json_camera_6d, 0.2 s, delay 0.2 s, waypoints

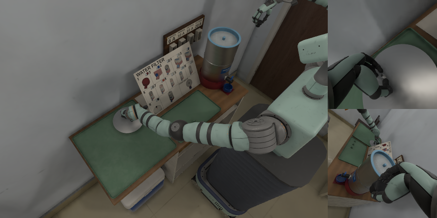R 515 -470 1092, 0 56 83, -97 20 -14, 25, tips 13 19 105, 18 57 106, 4 56 105. L -217 60 1219, 0 55 83, 84 45 -30, 10, tips 15 -23 90, 15 -56 91, 5 -36 62. Base. Camera 1870, 0 -55 -83
{"right": {"position": [0.515, -0.470, 1.092], "rotation": [0.247, 0.804, -0.540, -0.969, 0.204, -0.141], "gripper": 0.025, "thumb": [0.013, 0.019, 0.105], "index": [0.018, 0.057, 0.106], "middle": [0.004, 0.056, 0.105]}, "left": {"position": [-0.217, 0.060, 1.219], "rotation": [0.543, -0.698, 0.466, 0.840, 0.454, -0.297], "gripper": 0.010, "thumb": [0.015, -0.023, 0.090], "index": [0.015, -0.056, 0.091], "middle": [0.005, -0.036, 0.062]}, "base": [0.000, 0.000, 0.000]}

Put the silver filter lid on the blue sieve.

{"right": {"position": [0.514, -0.470, 1.092], "rotation": [0.247, 0.804, -0.541, -0.969, 0.203, -0.141], "gripper": 0.009, "thumb": [0.014, 0.031, 0.102], "index": [0.018, 0.050, 0.104], "middle": [0.004, 0.051, 0.104]}, "left": {"position": [-0.217, 0.060, 1.219], "rotation": [0.544, -0.694, 0.471, 0.839, 0.455, -0.298], "gripper": 0.004, "thumb": [0.015, -0.028, 0.090], "index": [0.015, -0.052, 0.091], "middle": [0.005, -0.036, 0.062]}, "base": [0.000, 0.000, 0.000]}
